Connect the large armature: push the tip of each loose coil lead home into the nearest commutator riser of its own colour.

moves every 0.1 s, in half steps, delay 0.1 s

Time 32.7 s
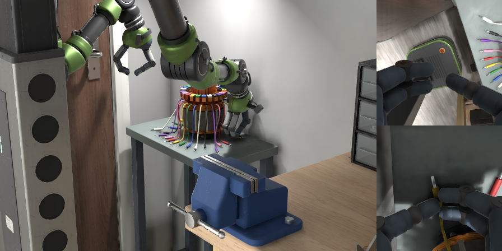C519 R536671717489599501439494421000t500493629i512508632m488507631e497590627 L455621716481598496597519513014t500516630i512486631m488486631e402604657

Rt500504498i500496497m500496498
Ri500495497
Rt500505497
Ri500494496m500496497
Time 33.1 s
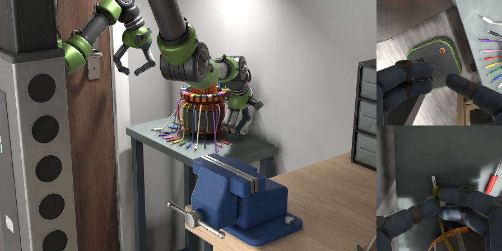C519 R536669717489599501439494421000t500493629i512508632m488506631e497590626 L455621716481598496597519513014t500516630i512486631m488486631e402604657

R501494497503498497500t500506496m500495497
R510478492510494481500i500493496
R517456483520488461500t500507496
R522436477523484445500i500492495m500494496
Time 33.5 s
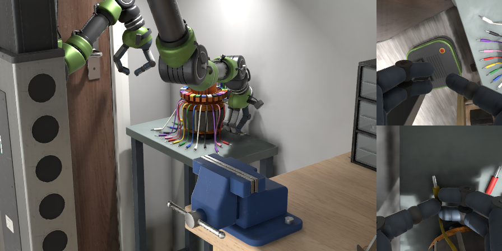C519 R537668717492600503440498420000t500493629i512508632m488506630e496591624 L455621717481598496597519513014t500516630i512486631m488486631e402604657

R520420474521484440500t500508495
R511400464517494439500
R498392452520506442500
R479414442534512458500t500509494i500491494m500493496
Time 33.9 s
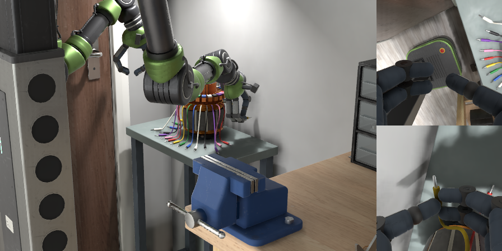C519 R541656713524596515450526417000t500493629i512508632m488506630e487600609 L455621716481598496597519513014t500516630i512486631m488486631e402604657

R464450441550510480500
R453484446558502503500t500510493i500490494m500492495
R450504456562494518500
R450514467558488531500t500511492i500489493
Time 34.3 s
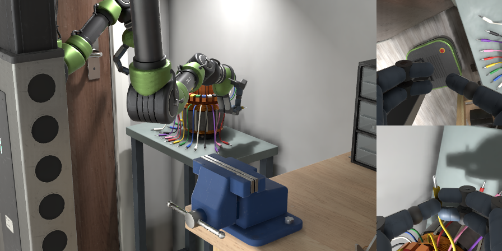C519 R535645703540583539452555432000t500493628i512508632m488505630e479605589 L455621716481598496597519513014t500516630i512486631m488486631e402604657

R451518475554484538500
R453516483549482542500t500512491m500491494
R455512488546482545500t500513491i500488492
R459506491545482548500
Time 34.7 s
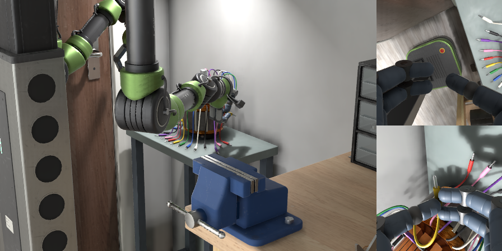C519 R527647700518572567444563447000t500493628i512508632m488505630e474605575 L455621716481598496597519513014t500516630i512486631m488486631e402604657

R464500494541482551500
R471490497540482554500t500514490i500487491m500490493
R477486500536480555500
R484478503533480556500
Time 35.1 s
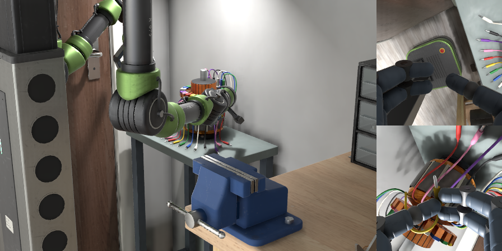C519 R521647700494557582432558455000t500493628i512508631m488505630e472605572 L455621716481598496597519513014t500516630i512486631m488486631e402604657

R489472506531480557500t500515489i500485491m500489493
R497464510529480558500
R502460512528482560500t500516488i500485490m500488492
R513450519526482561500
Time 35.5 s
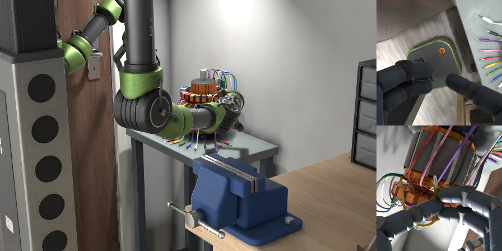C519 R518641701465530589419539456000t500493628i512508632m488505630e474605577 L455621716481598496597519513014t500516630i512486631m488486631e402604657

R519444525524484562500t500517487i500484489m500488491
R530438538519486561500
R534438549516492558500
R533448556511496549500
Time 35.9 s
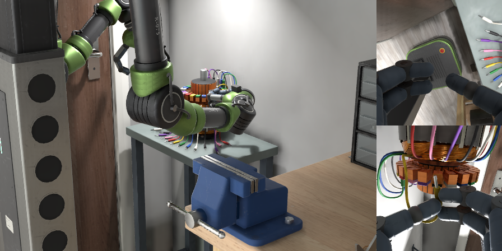C519 R521633705452505588414518452000t500493628i512508632m488504630e480605585 L455621716481598496597519513014t500516630i512486631m488486631e402604657

R524464555505498538500
R516480556500500525500
R512490557495502517500
R504500560492504507500
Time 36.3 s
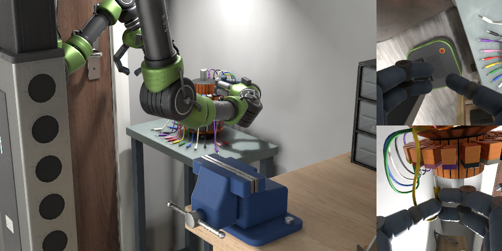C519 R526625716452488587413497451000t500493628i512508632m488504630e487604594 L455621716481598496597519513014t500516630i512486631m488486631e402604657

R503506556490504501500
R499506539491504499500
hold
hold
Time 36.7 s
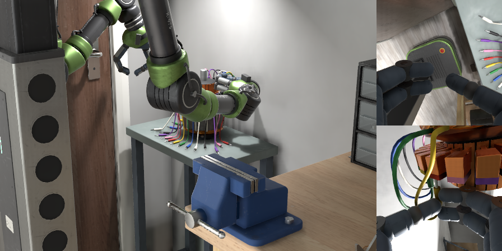C519 R527626725454491588412492453000t500493628i512508632m488504630e491602600 L455621716481598496597519513014t500516630i512486631m488486631e402604657

hold
hold
R499500498500498494500
R499502498500498489500
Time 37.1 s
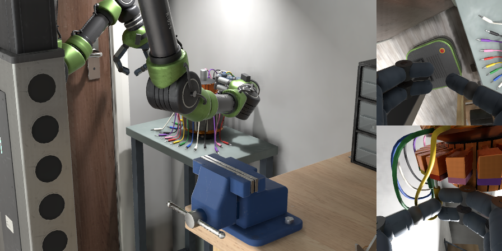C519 R527626725454492588412492453000t500493628i512508632m488504630e490602600 L455621716481598496597519513014t500516630i512486631m488486631e402604657

R499506498500498489500
R499508498500500494500
R499510498
R499510498
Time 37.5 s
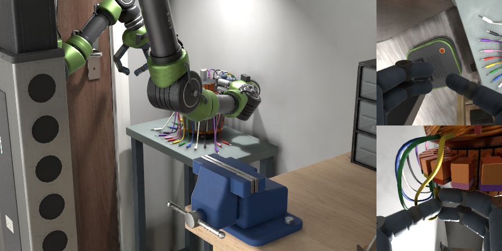C519 R527628725453494588412497453000t500493628i512508632m488504630e491602601 L455621716481598496597519513014t500516630i512486631m488486631e402604657

R497508497
hold
hold
hold
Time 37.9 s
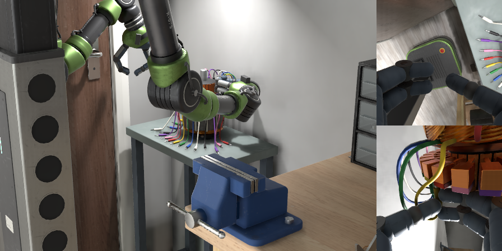C519 R527628725453494588412497453000t500493628i512508632m488504630e491601601 L455621716481598496597519513014t500516630i512486631m488486631e402604657

R499512496t500521482i500480486m500484488
R499518496t500521481i500479485
R499524496t500522480m500483487
R499526498
hold
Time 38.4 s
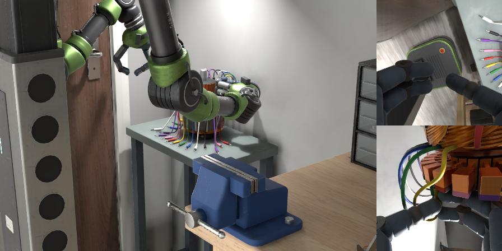C519 R527629725453494588412498453000t500493628i512508632m488504630e492601602 L455621716481598496597519513014t500516630i512486631m488486631e402604657

R497524499
hold
hold
R499510496
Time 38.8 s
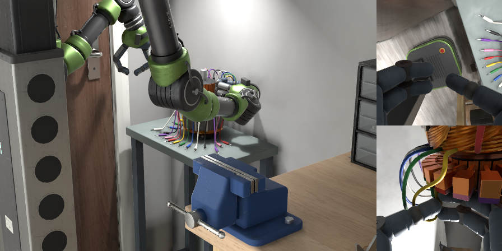C519 R527630725453493588412498453000t500493628i512508632m488504629e492601602 L455621716481598496597519513014t500516630i512486631m488486631e402604657

R499500496
R499498496
hold
R499504496
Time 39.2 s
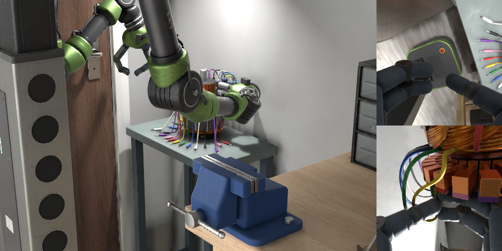C519 R527630725453494588412498453000t500493628i512508632m488504629e491602601 L455621717481598496597519513014t500516630i512486631m488486631e402604657

R499510496
R499516496
R499522496
hold
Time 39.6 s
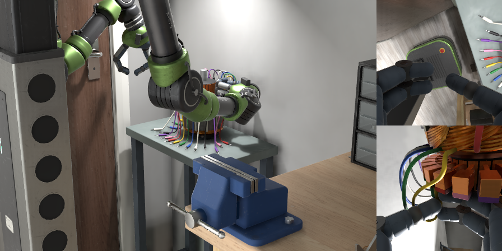C519 R527630725453493588412498453000t500493628i512508632m488504629e492601602 L455621716481598496597519513014t500516630i512486631m488486631e402604657

hold
R499522496
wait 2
R497510499
R496500501
R494498502
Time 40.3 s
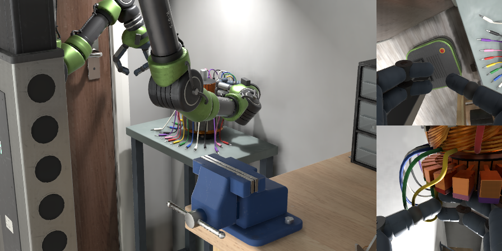C519 R527630725453493588412498453000t500493628i512508632m488504629e492601602 L455621716481598496597519513014t500516630i512486631m488486631e402604657

hold
R496504501
R496510501
R496516501
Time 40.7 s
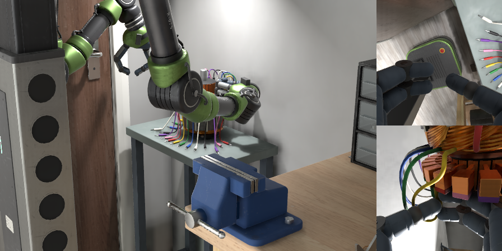C519 R527630725454494588412497453000t500493628i512508632m488504629e491602601 L455621716481598496597519513014t500516630i512486631m488486631e402604657

R496520501
R496522501
hold
hold
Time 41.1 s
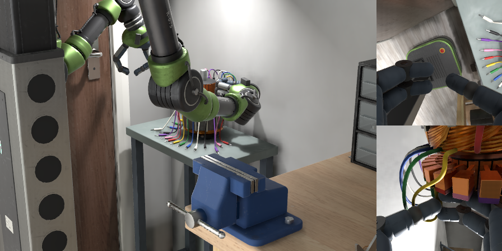C519 R527630725454493588412498453000t500493628i512508632m488504629e492601602 L455621716481598496597519513014t500516630i512486631m488486631e402604657

hold
R496510501
R496500501t500521481m500484488
R496498501t500516487i500485489m500489492
R497498499t500504496i500496495m500500498
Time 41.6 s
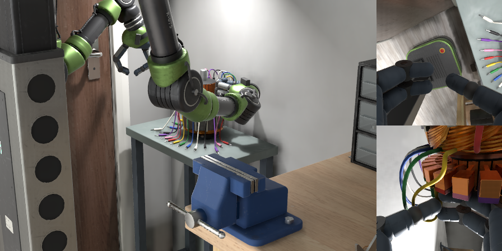C519 R527630725454494588412498453000t500493628i512508632m488504629e492601602 L455621716481598496597519513014t500516630i512486631m488486631e402604657

R501502491t500494501i500504499m500508501
R505506483t500492502i500505499m500509501
R513502470t500492502i500505500m500508501
R519496464t500496501i500503500m500504501
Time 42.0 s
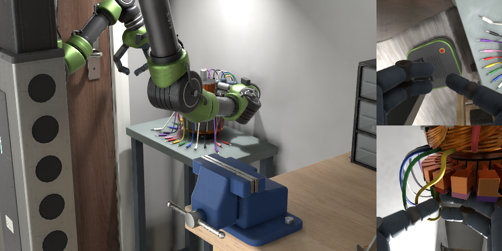C519 R527630724453494588412497453004t500489629i512510630m488510630e491602601 L455621717481598496597519513014t500516630i512486631m488486631e402604657

R515492469t500499500m500501500
Rm500499500
hold
hold
